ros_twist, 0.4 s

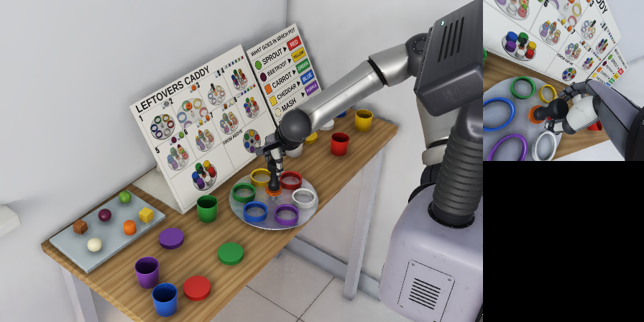R 493 -245 117, -1 0 -100, 75 -66 -1, 50, tips 12 8 104, 20 70 105, 5 71 106, -9 34 55. Base. Camera -5 694 950, 42 -67 -61, -85 -53 0

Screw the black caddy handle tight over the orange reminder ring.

twist: {linear: {x: -0.007, y: -0.001, z: -0.001}, angular: {x: 0.00, y: 0.01, z: 1.80}}
gripper: {position: 0.049}
thumb: {thumb_x: 0.000, thumb_y: 0.000, thumb_z: 0.000}
index: {index_x: 0.000, index_y: 0.000, index_z: 0.000}
middle: {middle_x: 0.000, middle_y: 0.000, middle_z: 0.000}
ring: {ring_x: 0.000, ring_y: 0.000, ring_z: 0.000}
cmd_vel: {linear: {x: 0.000, y: 0.000}, angular: {z: 0.000}}
